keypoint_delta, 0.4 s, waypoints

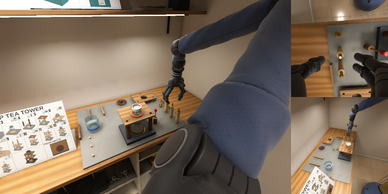R 196 510 774, -1 100 -1, -94 -1 -34, 74, tips 0 -49 176, 15 48 178, -15 47 178. Base. Head -62 32. Camera 1484, 0 53 85, 100 0 0

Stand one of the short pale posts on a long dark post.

R500536500477501492524501509t500513500i500487500m500487500 B500501501 E501500
